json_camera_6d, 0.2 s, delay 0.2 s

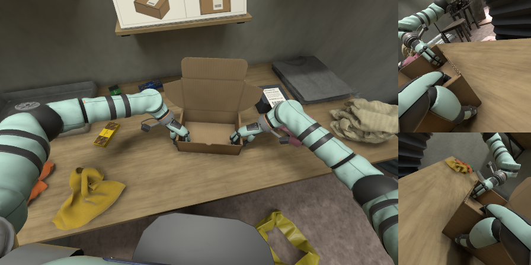R 157 52 625, -16 70 69, -98 -18 -4, 8, tips 13 34 105, 18 54 104, 3 55 104. L -74 52 638, -4 76 65, -99 -14 10, 6, tips 13 -26 104, 19 -46 104, 4 -44 104. Base. Head 6 49. Camera 1372, -1 -56 -83
{"right": {"position": [0.157, 0.052, 0.625], "rotation": [-0.093, 0.689, -0.719, -0.984, -0.176, -0.042], "gripper": 0.008, "thumb": [0.013, 0.034, 0.105], "index": [0.018, 0.054, 0.104], "middle": [0.003, 0.055, 0.104]}, "left": {"position": [-0.074, 0.052, 0.638], "rotation": [-0.167, 0.641, -0.749, -0.985, -0.138, 0.102], "gripper": 0.006, "thumb": [0.013, -0.026, 0.104], "index": [0.019, -0.046, 0.104], "middle": [0.004, -0.044, 0.104]}, "base": [0.000, 0.000, 0.000], "head": [0.099, 0.861]}

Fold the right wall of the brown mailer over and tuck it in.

{"right": {"position": [0.158, 0.044, 0.610], "rotation": [-0.093, 0.688, -0.719, -0.984, -0.175, -0.041], "gripper": 0.022, "thumb": [0.012, 0.023, 0.104], "index": [0.018, 0.062, 0.104], "middle": [0.003, 0.062, 0.104]}, "left": {"position": [-0.074, 0.050, 0.636], "rotation": [-0.167, 0.639, -0.751, -0.985, -0.137, 0.103], "gripper": 0.021, "thumb": [0.013, -0.018, 0.104], "index": [0.020, -0.057, 0.104], "middle": [0.004, -0.059, 0.104]}, "base": [0.000, 0.000, 0.000], "head": [0.101, 0.859]}
